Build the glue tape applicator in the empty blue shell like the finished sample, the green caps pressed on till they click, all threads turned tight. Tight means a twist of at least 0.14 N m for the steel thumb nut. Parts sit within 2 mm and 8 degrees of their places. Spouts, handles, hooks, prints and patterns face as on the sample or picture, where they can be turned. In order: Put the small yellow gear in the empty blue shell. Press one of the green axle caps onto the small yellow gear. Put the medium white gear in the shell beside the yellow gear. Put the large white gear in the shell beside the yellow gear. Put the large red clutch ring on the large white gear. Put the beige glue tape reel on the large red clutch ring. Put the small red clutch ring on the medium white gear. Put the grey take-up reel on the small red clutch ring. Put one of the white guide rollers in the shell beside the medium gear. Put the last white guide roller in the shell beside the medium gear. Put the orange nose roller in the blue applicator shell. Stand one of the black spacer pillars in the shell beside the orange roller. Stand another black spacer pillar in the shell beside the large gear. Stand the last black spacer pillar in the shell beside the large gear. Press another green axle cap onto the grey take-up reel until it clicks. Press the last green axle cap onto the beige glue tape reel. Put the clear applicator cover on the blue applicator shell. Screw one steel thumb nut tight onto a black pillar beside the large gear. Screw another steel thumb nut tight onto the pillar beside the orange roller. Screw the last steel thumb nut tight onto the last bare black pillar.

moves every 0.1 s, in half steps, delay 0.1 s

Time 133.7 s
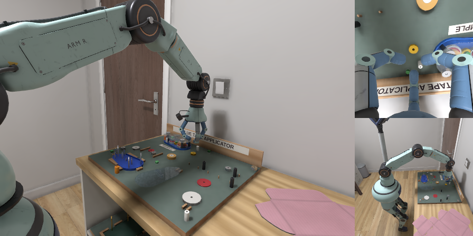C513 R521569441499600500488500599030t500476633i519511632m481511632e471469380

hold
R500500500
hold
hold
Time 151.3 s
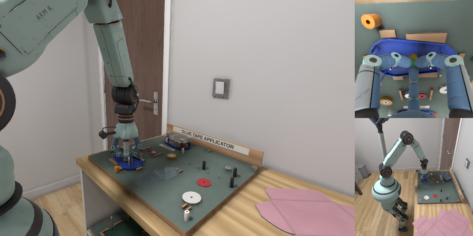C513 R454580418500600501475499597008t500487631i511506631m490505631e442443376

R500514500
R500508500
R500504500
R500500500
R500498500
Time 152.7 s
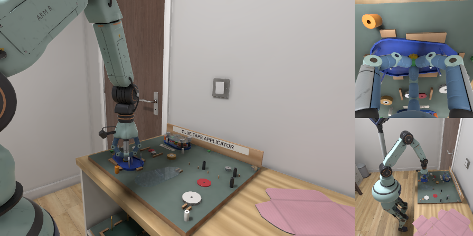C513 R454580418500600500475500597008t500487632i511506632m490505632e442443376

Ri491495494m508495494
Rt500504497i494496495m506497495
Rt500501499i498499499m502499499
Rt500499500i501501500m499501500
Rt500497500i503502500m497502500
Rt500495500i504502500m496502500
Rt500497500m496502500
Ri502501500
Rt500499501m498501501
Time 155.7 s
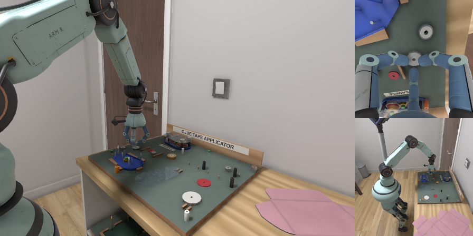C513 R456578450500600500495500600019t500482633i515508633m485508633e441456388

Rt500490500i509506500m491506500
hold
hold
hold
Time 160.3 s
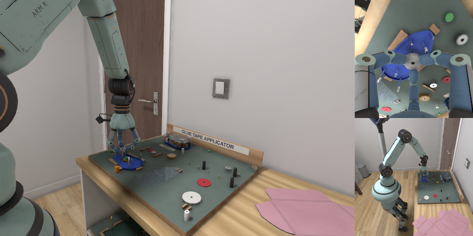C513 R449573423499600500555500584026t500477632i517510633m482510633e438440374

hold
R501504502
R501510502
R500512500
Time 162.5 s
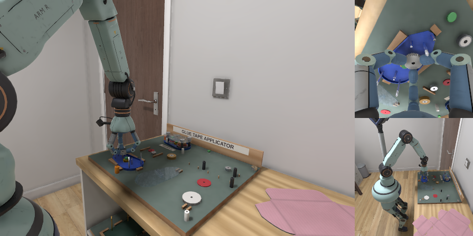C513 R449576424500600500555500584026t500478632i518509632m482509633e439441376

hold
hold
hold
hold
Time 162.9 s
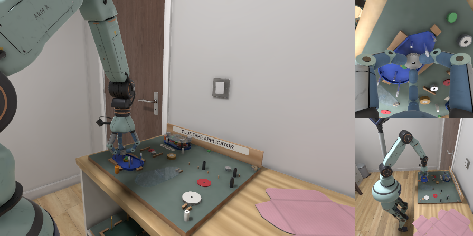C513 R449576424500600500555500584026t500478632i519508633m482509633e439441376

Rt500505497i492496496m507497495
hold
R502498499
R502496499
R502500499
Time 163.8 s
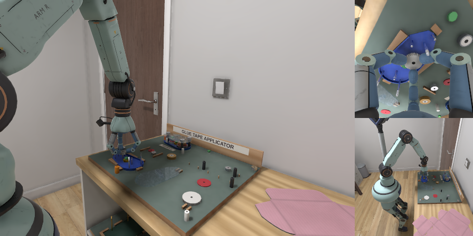C513 R449576423500600500555500584027t500478631i519509633m482510632e439442376

hold
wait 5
R500500500
R499498498
R499500498
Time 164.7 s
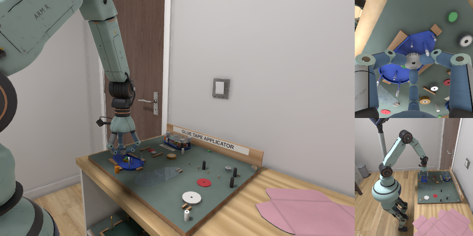C513 R449576423500600500555500584026t500478632i519509633m482510632e439441375

R499506498
R500510500
R500512500
R500512500
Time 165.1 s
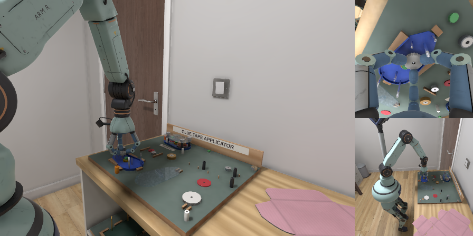C513 R449577423499600500555500584026t500478632i519509633m482510632e439442376

R500512500
R500512500
R500512500
R500512500
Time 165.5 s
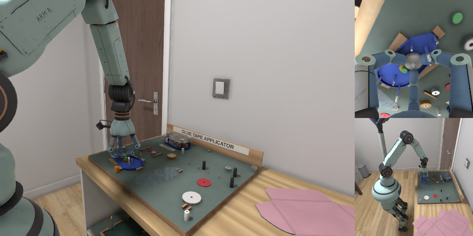C513 R449580423499600500555500584026t500478632i519509633m482510632e439444378

R502510499
R502506499
hold
Rt500505498i491496494m506497497
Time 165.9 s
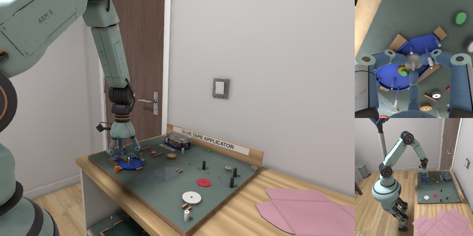C513 R449581423500600500555500584026t500478632i519509633m482510632e440444379

hold
Ri492497495m505497498
Rt500502499i496498498m502499499
Rt500499500i501500501m500501500
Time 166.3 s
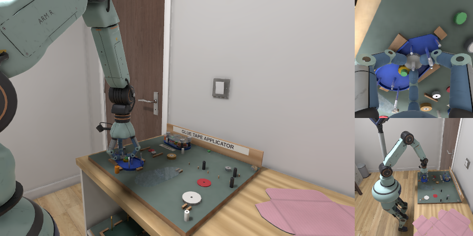C513 R449581423500600500555500584026t500478632i519509632m482510632e440445379

Rt500497500i503501501m498501500
Rt500495500i504502500m496502500
Rt500492500i510506500m491505500
Ri508506499
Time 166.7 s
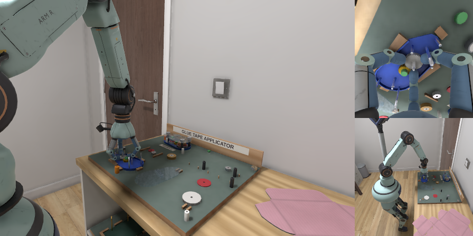C513 R449581423499600500555500584033t500474632i522511633m480511632e440445379

Ri505504500
Ri501502500
Rm499501500
R498498501
R498484501
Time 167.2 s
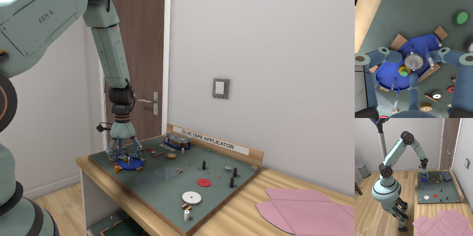C513 R449581423499600500555500584047t500469632i528516633m473515632e440445379

R500466500
R503442498500502500500
R505420494500504500500
R527428475500508500500
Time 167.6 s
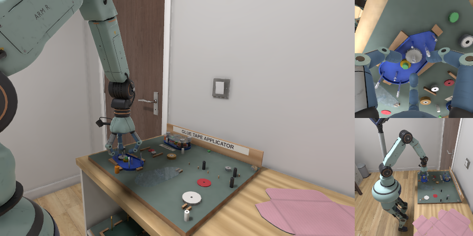C513 R449572423500600500556500583047t500469632i528516633m473515632e438437371

R556456448500512500500
R577482433498514501500
R580496430497514500500
R579500429499514498500
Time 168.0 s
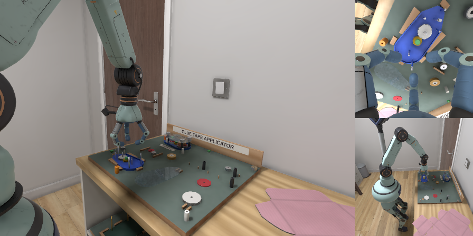C513 R462563411499600501563500578047t500469632i528516633m473515632e443432361

R580502426499514498500
R581500428499514498500
R582500426499514498500
R581500428499512498500
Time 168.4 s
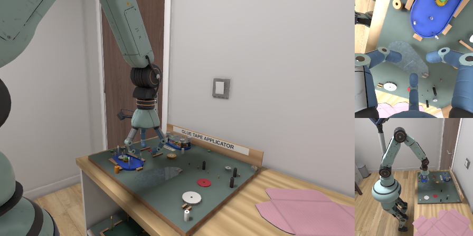C513 R477563397500600500570500572047t500469632i528516633m473515632e448431355

R581500428499514498500
R582500426499514498500
R581502428500514500500
R577506430500514500500
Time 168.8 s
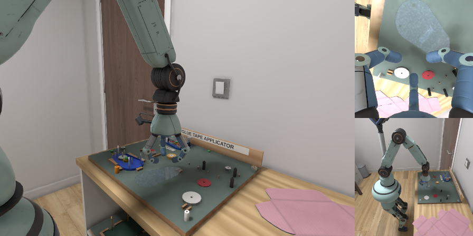C513 R495563381500600500577500564047t500469632i528516633m473515632e455431348

R577510433499514498500
R561528447499512498500
R540554463497512500500
R521560482497514500500
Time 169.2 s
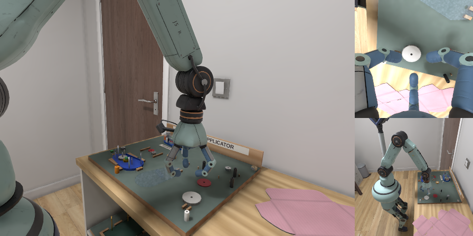C513 R511566366499600501583500556047t500469632i528516633m473515632e465434343

R506550495499514498500
R500530500500510497500
R497512500
R498502501
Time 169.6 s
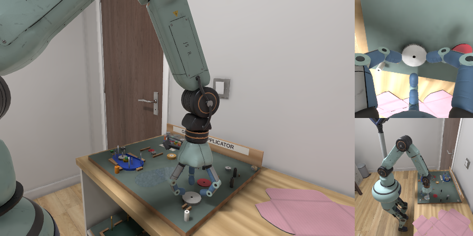C513 R513577364500600500588500548047t500469632i528516633m473515632e472440346

hold
Rt500499501i502501503m497502503
R500508500t500496504i503502504m496502504
R502518499t500496504
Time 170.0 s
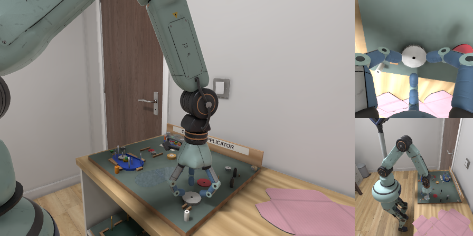C513 R513577364500600500588500548049t500468633i529517634m472516634e473440346

R503522500t500497503
R501520502
R500512500
R499506498
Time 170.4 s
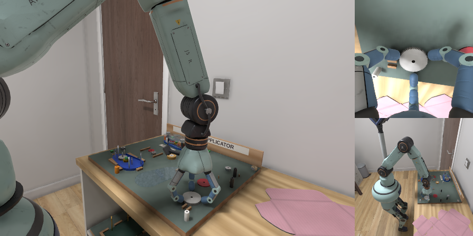C513 R514582364500600500588500548055t500465637i531518637m469517636e475443347

hold
R500500500
Rt500501499i498499497m502499497
Rt500506496i496497496m505498496
Ri496497497m505498497
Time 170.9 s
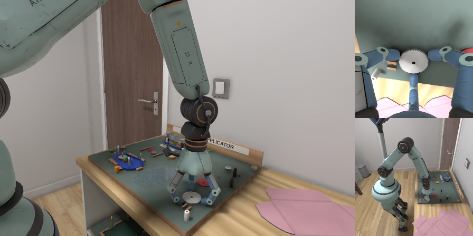C513 R514582364500600500588500548053t500465636i529517635m471517635e475443347

Rt500503497i496498498m504498498
Rt500501499i496498499m505497500
Rt500498502i500500499m501499499
R500502500498500501500t500500502i498499499m504498498
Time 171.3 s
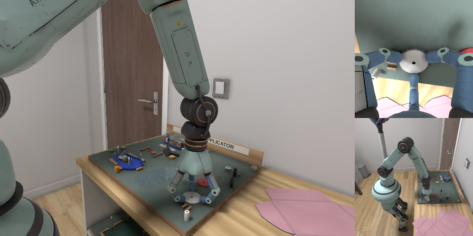C513 R514582364500600500588500548045t500469633i526515633m474515633e475443347

Rt500501501i497498498
Rt500503499i495497498m505497498
Rt500504497
hold
Rt500503498
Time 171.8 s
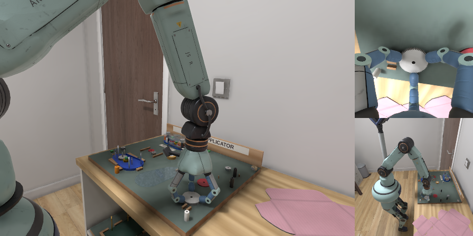C513 R514582364500600500588501548045t500469633i526515632m475515632e475443347

hold
R500500500
R500492500
R500478500
R500452500
R498428501
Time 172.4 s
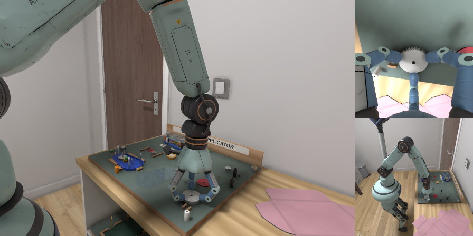C513 R514579364500600500588501548045t500468633i526515632m475515632e472440346

R482420516
R461426534
R441452554t500504498m506496498
R426480568
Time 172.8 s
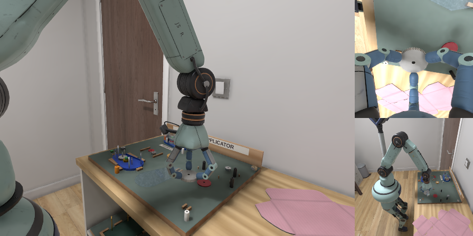C513 R509564367500600500588500548045t500468633i526515632m475514632e463433343

R421498571
R419500572
R419500572
R418500574
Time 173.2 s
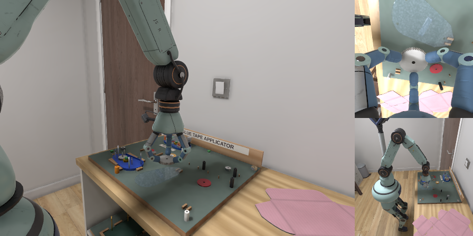C513 R491561385500600499588500548045t500468633i526515632m475514633e451430350

R418500574
R418500574
R419502572
R423506570
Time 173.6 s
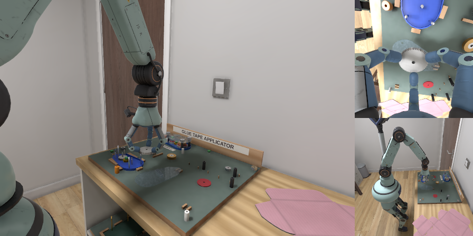C513 R475561399500600499588500548045t500468633i526515632m475514633e446430355

R439522555i496496498
R465544533
R485552516
R496544505500500500500
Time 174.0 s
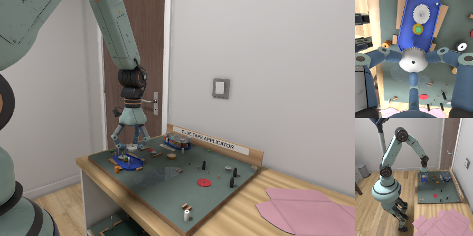C513 R462566411500600499588500548045t500468633i527514632m475514633e443434364

R500528500
hold
hold
hold
